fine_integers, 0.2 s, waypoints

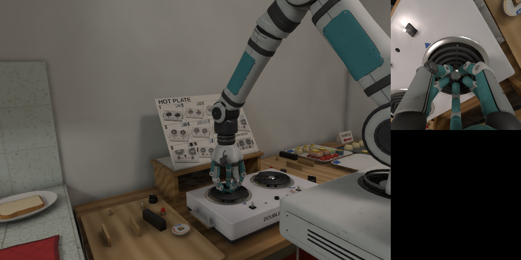R 523 72 98, 0 0 -100, 100 -8 0, 30, tips 0 -23 146, 22 -7 146, 14 19 146, -13 19 146, -22 -7 146. Base. Camera -159 554 446, 87 -47 -18, -48 -87 -5
52320,7219,9843,23119,21245,-35,3013,0,-2325,14617,2160,-681,14588,1354,1869,14616,-1321,1867,14616,-2161,-714,14624,0,0,0

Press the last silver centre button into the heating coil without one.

52325,7217,9901,23118,21245,-28,2990,0,-2188,14626,2057,-639,14605,1289,1760,14637,-1248,1748,14630,-2003,-663,14671,9,14,1
